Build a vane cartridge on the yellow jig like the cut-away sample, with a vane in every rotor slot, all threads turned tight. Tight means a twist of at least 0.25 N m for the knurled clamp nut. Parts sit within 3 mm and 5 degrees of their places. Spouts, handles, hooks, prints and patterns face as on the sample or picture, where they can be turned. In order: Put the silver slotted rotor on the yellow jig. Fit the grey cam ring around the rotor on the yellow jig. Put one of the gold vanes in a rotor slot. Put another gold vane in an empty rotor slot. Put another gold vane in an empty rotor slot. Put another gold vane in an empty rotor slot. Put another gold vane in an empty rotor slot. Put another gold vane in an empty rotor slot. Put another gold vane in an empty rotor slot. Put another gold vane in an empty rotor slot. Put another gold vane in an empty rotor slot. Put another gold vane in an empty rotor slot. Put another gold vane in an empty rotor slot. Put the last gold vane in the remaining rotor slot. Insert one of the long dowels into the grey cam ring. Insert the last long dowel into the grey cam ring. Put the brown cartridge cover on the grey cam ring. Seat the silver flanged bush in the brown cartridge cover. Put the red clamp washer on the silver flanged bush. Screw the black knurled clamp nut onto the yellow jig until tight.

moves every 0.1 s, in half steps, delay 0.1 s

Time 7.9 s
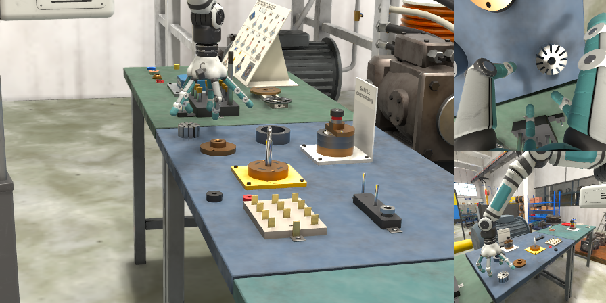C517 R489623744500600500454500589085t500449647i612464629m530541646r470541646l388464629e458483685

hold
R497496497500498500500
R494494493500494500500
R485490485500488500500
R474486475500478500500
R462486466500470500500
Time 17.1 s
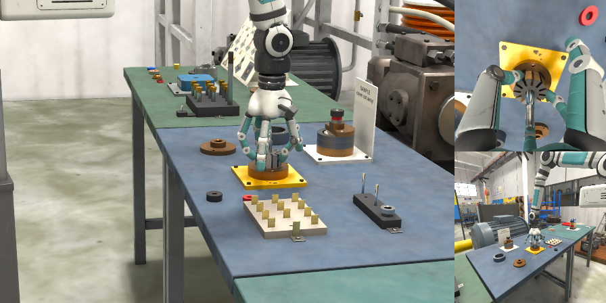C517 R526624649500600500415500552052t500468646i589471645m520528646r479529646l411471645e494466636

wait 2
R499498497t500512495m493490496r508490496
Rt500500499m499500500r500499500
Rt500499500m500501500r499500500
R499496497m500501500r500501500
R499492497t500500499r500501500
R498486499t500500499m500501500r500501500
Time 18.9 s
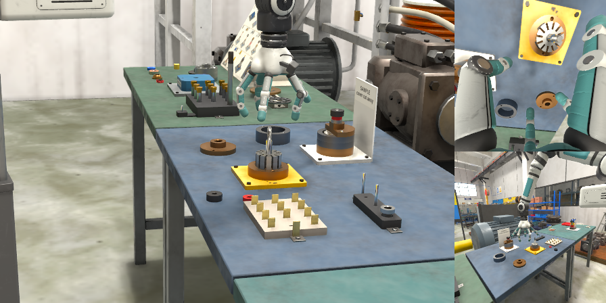C517 R528606675500600500415500552108t500438646i612464630m536550647r463551647l388464630e483456648

R508518597t500499500
R508524597
R506528596
R507532595
R508534593
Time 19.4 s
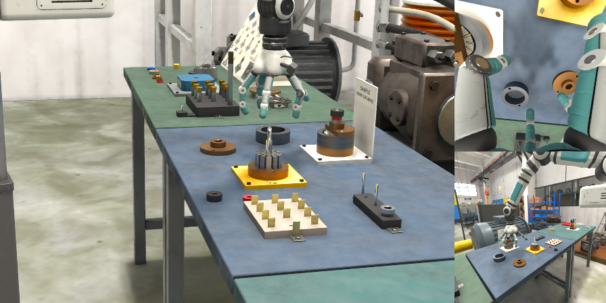C517 R531612703500600499415500552112t500436646i612463629m538552647r462552647l388463629e481470662

R506536586
R504536571
R504532552
R502522529
R500510509
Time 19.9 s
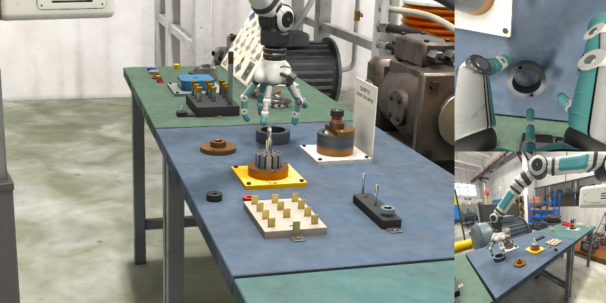C517 R532622725500600499415500552112t500436646i612463629m538552647r462552647l388463629e479491670

R500502500
hold
R499498497
hold
Rt500502500m499499500r501499500
R499500497t500505500m497496500r503496500
R499504497
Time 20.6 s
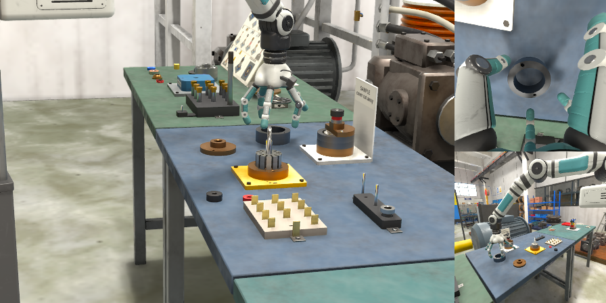C517 R533624726500600500415500552111t500437646i613463629m537551647r463552647l388463629e478494671

R499514497m497496500r503496500
R499524497t500504500m497496500r503496500
R499530497t500504500m497496500r503496500
R501526498t500505500m497496500r503496500
R499518497t500505500m497496500r503496500
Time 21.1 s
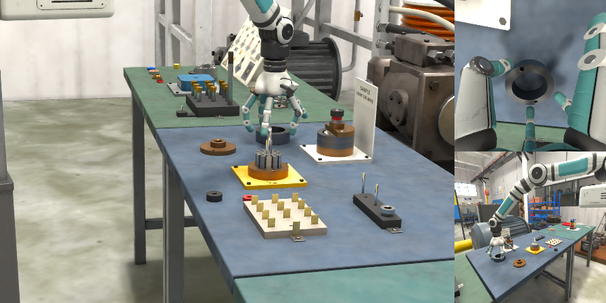C517 R533630727500600500415500552096t500444647i613463629m533545647r467546647l388463629e479500671

R499508497t500505500m497496500r503496500
Rt500505500m497496500r503496500
Rt500499500m497496500r503496500
Rt500501500m499499500r501499500
Rt500512498i498501502m495492498r505492498l502501502
R499498497t500523494i494502505m489486496r511485496l506502505
Rt500529491m485480493r515480493
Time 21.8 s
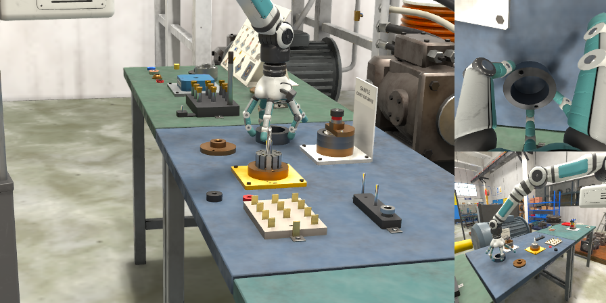C517 R533632727500600500415500552086t500448647i612464630m530541647r470541647l388464630e478503671

R497494497i494502505l506502505
R497488497t500528491i494502505m485479493r515479493l506502505
R499478497i494502505l506502505
R501468498i494502504l506502504
R499472497i494502504l506502504
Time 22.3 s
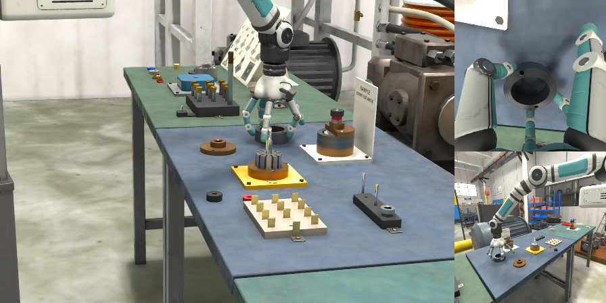C517 R533631726500600500415500552084t500450646i603467637m529541646r471541646l397467637e479501671

R499476497i493502504l507502504
Ri493502504l507502504
hold
Ri495502503l505502503
hold
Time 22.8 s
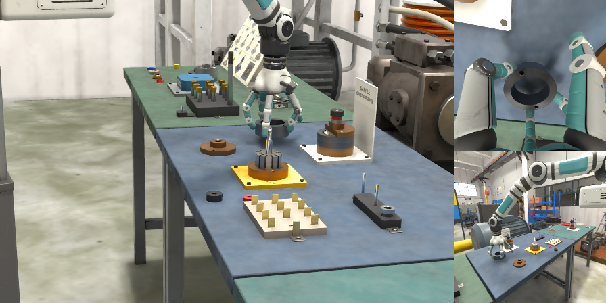C517 R533627726500600500415500552084t500450646i594470643m529541646r471541646l406470643e479497671

hold
hold
hold
R499492497
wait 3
R499490493
R499484487500502500500
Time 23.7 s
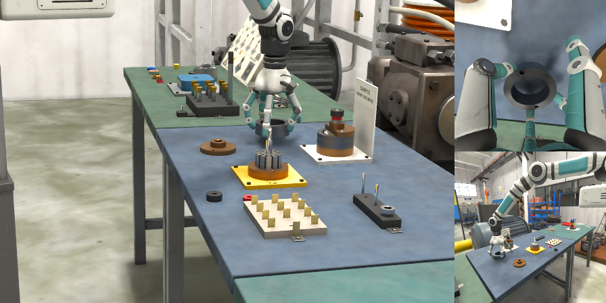C517 R533627726500600500415500552084t500450646i590471645m529541646r471541646l410471645e479497671

R497472468500506500500
R495458447500510500500
R494444428500512500500
R491436415500514500500
R490436408500516500500
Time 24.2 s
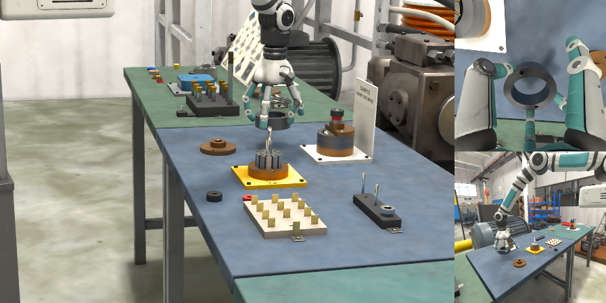C517 R532618714500600500419500559084t500450646i590471645m529541646r471541646l410471645e480483667

R491436406500516500500
R491440405499518502500
R491442405499518502500
R490446402498518499500
R489450399498518499500
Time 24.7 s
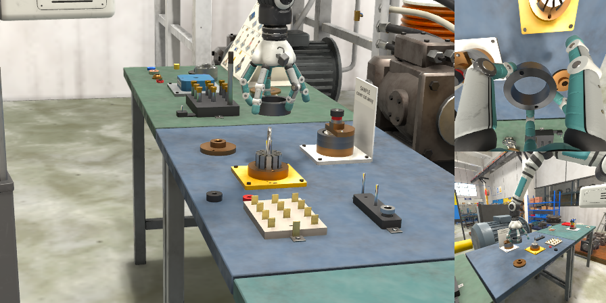C517 R530602688500600501430500572084t500450646i590471645m529541646r471541646l410471645e481459654

R490458398499518502500
R492466394499518502500
R492486394500518500500
R490508398500518500500
R490540417497514501500
